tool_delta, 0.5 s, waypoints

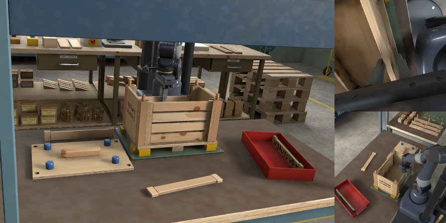R 27 491 1498, 0 100 0, -35 0 94, 28. Base. Camera 635, 3 34 94, 99 -10 0

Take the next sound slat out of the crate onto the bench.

R500500499500500500472 B500500500
